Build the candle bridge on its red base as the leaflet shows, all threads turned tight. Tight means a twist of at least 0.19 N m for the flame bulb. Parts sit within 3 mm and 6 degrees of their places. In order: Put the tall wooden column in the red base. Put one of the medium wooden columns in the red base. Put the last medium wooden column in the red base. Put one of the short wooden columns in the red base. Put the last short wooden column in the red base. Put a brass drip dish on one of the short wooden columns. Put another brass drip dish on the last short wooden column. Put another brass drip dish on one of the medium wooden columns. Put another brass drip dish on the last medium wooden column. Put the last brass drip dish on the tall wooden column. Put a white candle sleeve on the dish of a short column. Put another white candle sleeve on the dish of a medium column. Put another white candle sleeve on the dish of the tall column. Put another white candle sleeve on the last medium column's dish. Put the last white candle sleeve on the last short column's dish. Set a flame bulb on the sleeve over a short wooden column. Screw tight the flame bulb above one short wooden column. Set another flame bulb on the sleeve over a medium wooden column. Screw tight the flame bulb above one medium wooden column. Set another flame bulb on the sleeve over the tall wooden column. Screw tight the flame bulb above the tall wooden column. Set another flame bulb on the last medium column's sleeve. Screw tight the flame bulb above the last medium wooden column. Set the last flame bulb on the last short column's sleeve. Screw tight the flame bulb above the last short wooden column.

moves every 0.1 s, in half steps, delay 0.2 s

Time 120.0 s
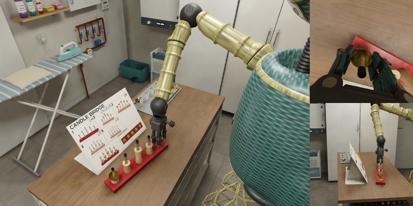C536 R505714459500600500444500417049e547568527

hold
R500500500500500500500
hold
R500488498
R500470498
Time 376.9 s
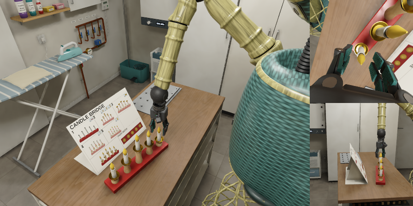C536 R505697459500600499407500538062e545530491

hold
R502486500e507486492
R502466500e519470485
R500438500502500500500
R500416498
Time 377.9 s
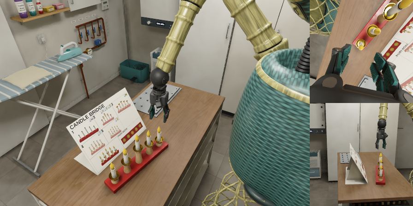C536 R505668459500600500407500538062e566514496

R498436498e545482518
R500464502500500498500e525490510
R500486502e510498505
Re500502502
hold
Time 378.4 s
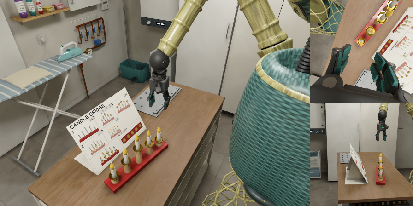C536 R505653459500600500407500537062e577509500

hold
hold
hold
hold
hold
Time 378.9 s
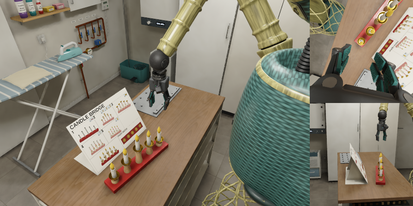C536 R505653459500600500407500537062e577509500

hold
hold
hold
hold
hold
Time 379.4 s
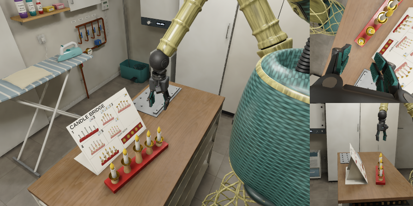C536 R505653459500600500407500537062e577509500

done
